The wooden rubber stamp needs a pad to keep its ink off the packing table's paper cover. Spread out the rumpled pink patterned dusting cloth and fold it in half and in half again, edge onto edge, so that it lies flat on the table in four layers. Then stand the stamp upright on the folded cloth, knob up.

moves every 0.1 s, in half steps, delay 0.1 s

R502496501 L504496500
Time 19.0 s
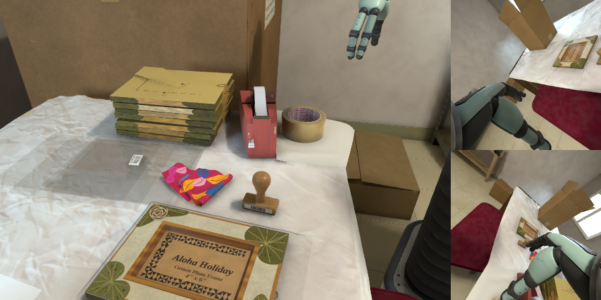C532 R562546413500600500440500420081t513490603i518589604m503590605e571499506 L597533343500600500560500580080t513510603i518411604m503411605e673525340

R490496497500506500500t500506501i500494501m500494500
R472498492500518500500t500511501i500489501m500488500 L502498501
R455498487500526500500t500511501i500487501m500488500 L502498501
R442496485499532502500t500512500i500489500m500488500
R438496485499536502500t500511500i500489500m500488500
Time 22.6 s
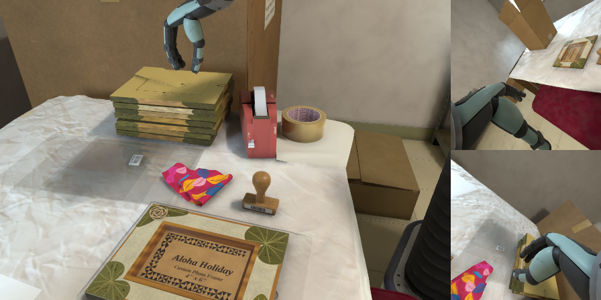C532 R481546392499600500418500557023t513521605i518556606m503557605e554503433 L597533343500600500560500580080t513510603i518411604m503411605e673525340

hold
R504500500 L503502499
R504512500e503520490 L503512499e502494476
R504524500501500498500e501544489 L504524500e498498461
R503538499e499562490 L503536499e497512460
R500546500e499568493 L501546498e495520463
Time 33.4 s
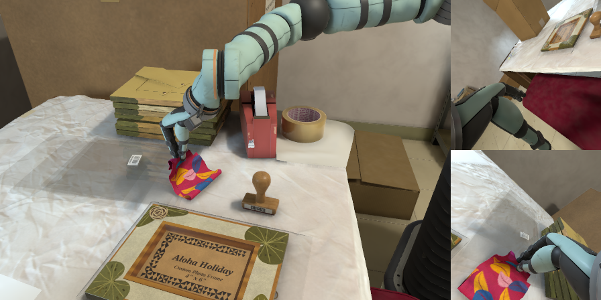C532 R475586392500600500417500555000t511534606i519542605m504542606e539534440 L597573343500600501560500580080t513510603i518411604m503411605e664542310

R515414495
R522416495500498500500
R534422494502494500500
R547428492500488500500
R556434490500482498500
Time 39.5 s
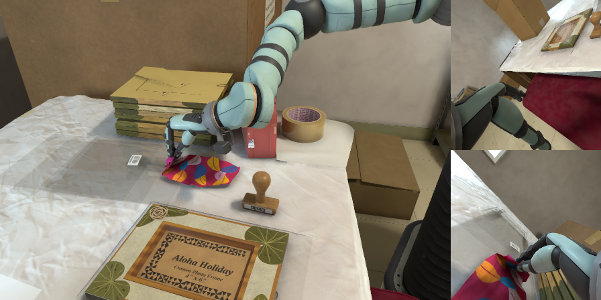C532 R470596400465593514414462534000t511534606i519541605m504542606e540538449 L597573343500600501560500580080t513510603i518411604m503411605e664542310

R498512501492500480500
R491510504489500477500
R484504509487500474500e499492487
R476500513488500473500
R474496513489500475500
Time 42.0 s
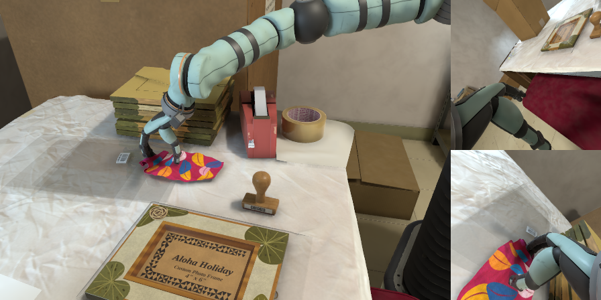C532 R464599403510599497407510536049t513511604i517573604m504572605e540538442 L597573343500600501560499580080t513510603i518411604m503411605e665542310

R517470496505500513500i501495501m500496501
R520470494505500515500
R515480497504500509500m500497500
R506492499501500502500i500499500
hold
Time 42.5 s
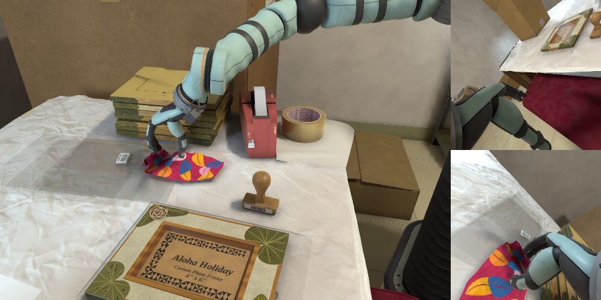C532 R467595402500600500407500537045t513511604i518568605m504568605e540535447 L597573343500600501560500580080t513510603i518411604m503411605e665542310

hold
R494494501501500502500t500497500i500503500m500503500
R485494503501500504500t500492500i500508500m500509500
R482498506503500507500t500492500i500508500
R484504509503500507500t500494500
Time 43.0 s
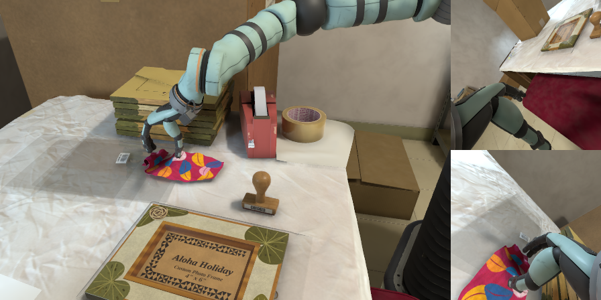C532 R464595402498600501407498537054t512506605i518573605m504573606e540535445 L597573343500600501560500580080t513510603i518411604m503411605e665542310

R488514506501500504500
R495520503
R501520502
R503514503
R504506501
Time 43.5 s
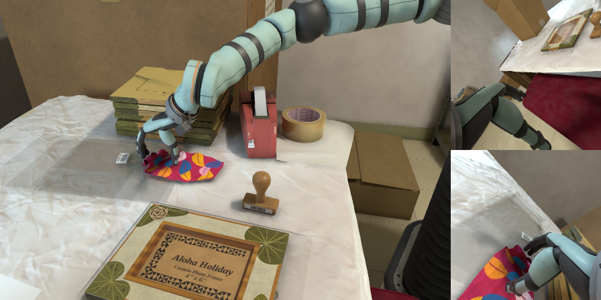C532 R461601403496600502407495537062t512502604i518576605m504577605e540539443 L597573343500600501560500580080t513510603i518411604m503411605e665542310

hold
hold
hold
R506496499501500502500t500506500i500493500m500495500
R511496498t500511500i500488500m500489500
R513496497501500504500t500512500i500487500m500488500
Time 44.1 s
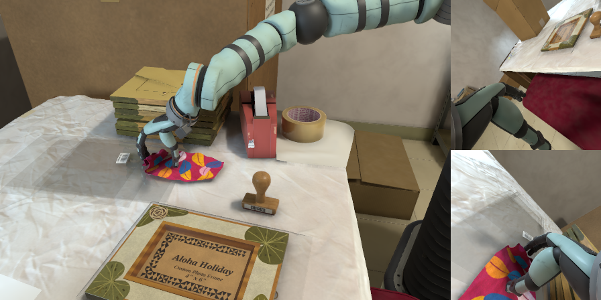C532 R461601403495600502407495537060t512503604i518575605m504576605e540539443 L597573343500600501560500580080t513510603i518411604m503411605e665542310

R511496496501500506500t500511500i500488500m500488500
R511496498504500509500t501511500i500495500m500495500
R513494499507500514500i500496500m500494500
R515494497508500520500t500503500i500497500
R515492495511500525500t500499500i500499500m500499500
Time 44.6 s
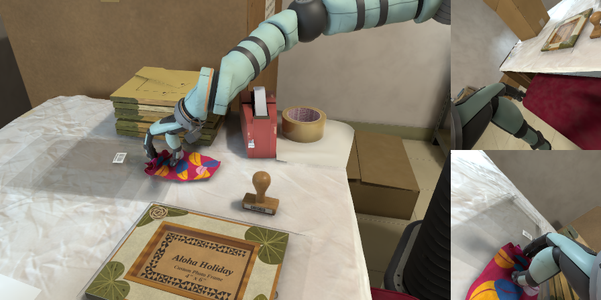C532 R464600402488599505408487536029t513519605i518560605m504561606e540539445 L597573343500600501560500580080t513510603i518411604m503411605e665542310

R516492493511500525500t500504499i500496499m500498499
R516494493509500525500t501509498i500494499m500497499e499506494
R515496495508500520500t501510498i499493499m500496499
R513496497505500513500t501508498m500496499
R511496498503500507500t499495501i500504501m500501500
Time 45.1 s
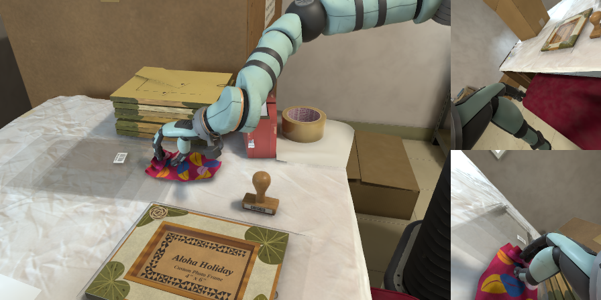C532 R467600401466593514413463534014t514528603i517552604m504556605e540540446 L597573343500600501560499580080t513510603i518411604m503411605e664542310

R511498498m500502501
hold
hold
Rt500497501i500501500
hold
R502496500497500493500t500495501i500503500m500502500
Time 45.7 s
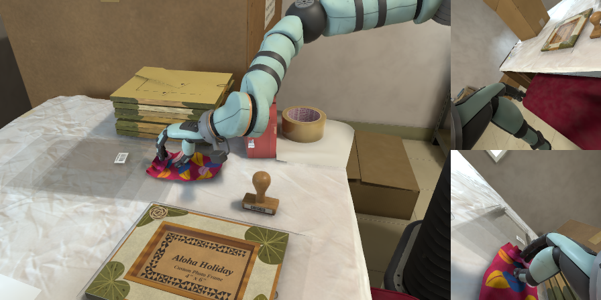C532 R468600400464592515414461534022t513523604i518557605m504557605e541540446 L597573343500600501560500580080t513510603i518411604m503411605e664542310

R498500501490500479500t500494501
R495502503486500470500t500493501m500502500
R497504503485500466500
R498504501488500471500t500493501
Rt500493501
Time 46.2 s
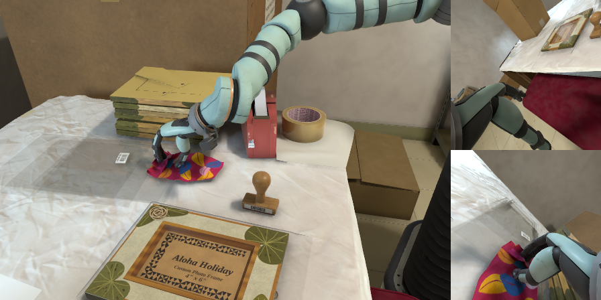C532 R467600401483598506409482536026t513522604i518560605m504559605e540538447 L597573343500600501560500580080t513510603i518411604m503411605e664542310

Rt500493500
R504500501500500500500t500493500
hold
hold
Rt500497501m500499500
